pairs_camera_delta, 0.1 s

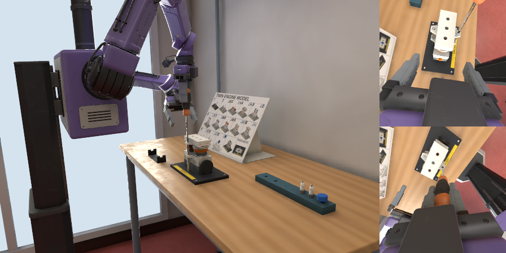R -14 -104 1162, 3 98 20, -41 20 -89, 29. L -25 -21 1307, 33 81 -49, -90 12 -41, 94. Base. Camera 416, -4 -98 -19

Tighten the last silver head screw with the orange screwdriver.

R: position x=+0 y=-5 z=-1 rotation rx=+0.4 ry=+11.3 rz=+2.2 grip=-27 | L: position x=+0 y=+0 z=+0 | base forward=+0 left=+0 turn_left=+0.0
